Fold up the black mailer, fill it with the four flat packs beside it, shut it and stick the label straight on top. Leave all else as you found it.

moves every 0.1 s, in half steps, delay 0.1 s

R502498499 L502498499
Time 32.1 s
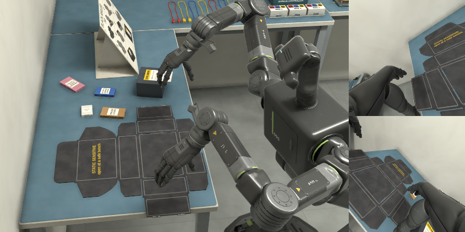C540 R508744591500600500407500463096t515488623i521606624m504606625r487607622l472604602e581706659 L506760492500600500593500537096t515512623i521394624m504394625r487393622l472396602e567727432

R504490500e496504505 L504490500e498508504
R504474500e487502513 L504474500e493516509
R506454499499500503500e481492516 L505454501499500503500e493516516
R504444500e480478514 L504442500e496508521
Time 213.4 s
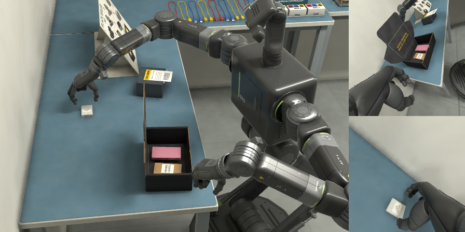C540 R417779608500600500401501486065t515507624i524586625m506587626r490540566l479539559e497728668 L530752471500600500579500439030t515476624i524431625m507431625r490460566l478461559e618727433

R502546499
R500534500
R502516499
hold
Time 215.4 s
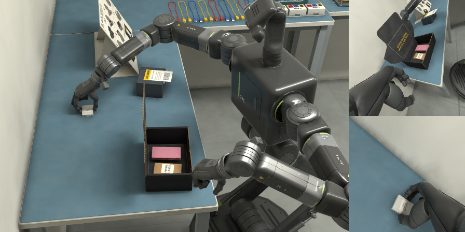C540 R417791607500600500401501487040t515518624i524573625m506573625r490540564l479539558e496732667 L530753471500600500579500439030t515476624i524431625m507431625r490460566l478461559e618727433

Ri499492499m500492498r500500497l501501497
Rr500500497
Rr500500497l500500498
Rm499492498r500500497l500500498
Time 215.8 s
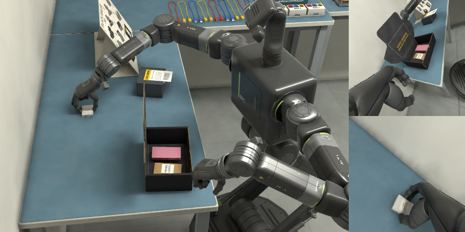C540 R417791607500600500401500487039t515518624i523572626m507573625r491540560l479540554e496732667 L530753471500600500579500439030t515476624i524431625m507431625r490460566l478461559e618727433

hold
R502486499
R502464499i500492498r499501498l500501499
R500434500e502474503
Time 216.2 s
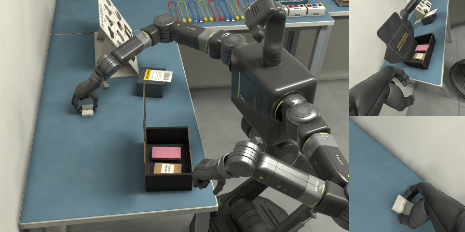C540 R417790607501600500401501487039t515518624i523572626m506572625r491540558l479540553e496731667 L530753471500600500579500439030t515476624i524431625m507431625r490460566l478461559e618727433

R501412502
R501406502t500515498i499493499r500502499l500501499
R503416501
R502430499
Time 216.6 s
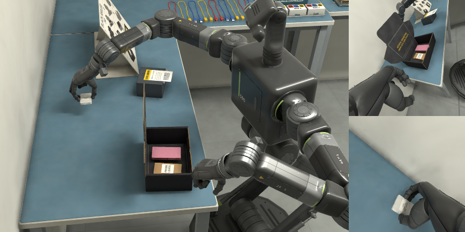C540 R417773607500600500401500487039t515518624i524572625m506572625r490542556l478541551e497726668 L530753471500600500579500439030t515476624i524431625m507431625r490460566l478461559e618727433

R500448500
R501466502
hold
hold
